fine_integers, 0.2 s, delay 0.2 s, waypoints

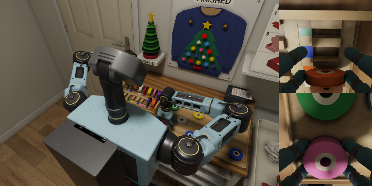R 360 -53 24, 0 0 -100, 2 -100 0, 43, tips 19 -29 131, 19 30 131, -19 30 131, -19 -30 131. L 550 277 63, 0 -1 -100, 100 3 0, 47, tips 19 32 131, 19 -32 131, -19 -34 131, -19 34 131. Base. Camera -216 -259 802, 63 40 -66, 51 -86 -4
35953,-5264,2404,-31405,-378,14,4283,1863,-2948,13055,1857,2955,13090,-1857,2982,13101,-1857,-2980,13108,55020,27737,6325,21831,22506,-181,4718,1857,3178,13105,1857,-3160,13118,-1857,-3422,13126,-1857,3422,13129,0,0,0

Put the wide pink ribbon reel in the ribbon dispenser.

35967,-5273,2326,-31405,-378,18,2783,1857,-1618,12658,1857,743,12398,-1857,767,12411,-1857,-733,12412,55121,26581,5800,23091,23902,3039,6448,1857,4478,13105,1857,-4460,13118,-1857,-1520,12728,-1857,1522,12727,21,16,0
